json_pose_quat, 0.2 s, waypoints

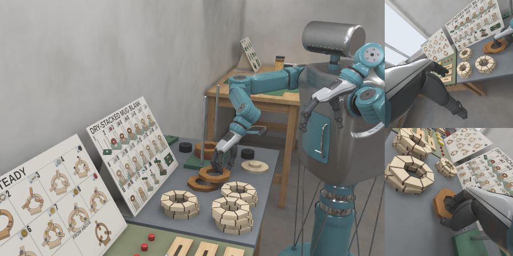R 557 94 46, 0 0 -100, 95 33 0, 18, tips 15 31 123, 22 64 125, 4 65 125. L 394 408 306, 0 0 -100, -100 0 0, 96, tips 15 12 123, 21 -106 124, 4 -106 125. Base. Camera 1036 1387 652, -25 -92 -31, -97 25 4
{"right": {"position": [0.557, 0.094, 0.046], "rotation": [0.001, -0.581, -0.814, -0.001], "gripper": 0.018, "thumb": [0.015, 0.031, 0.123], "index": [0.022, 0.064, 0.125], "middle": [0.004, 0.065, 0.125]}, "left": {"position": [0.394, 0.408, 0.306], "rotation": [0.000, 0.707, -0.707, -0.001], "gripper": 0.096, "thumb": [0.015, 0.012, 0.123], "index": [0.021, -0.106, 0.124], "middle": [0.004, -0.106, 0.125]}, "base": [0.000, 0.000, 0.000]}

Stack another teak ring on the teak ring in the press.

{"right": {"position": [0.496, 0.058, 0.066], "rotation": [0.000, -0.697, -0.718, 0.000], "gripper": 0.004, "thumb": [0.018, 0.055, 0.114], "index": [0.020, 0.046, 0.119], "middle": [0.005, 0.057, 0.122]}, "left": {"position": [0.395, 0.409, 0.306], "rotation": [0.000, 0.707, -0.707, 0.000]}}
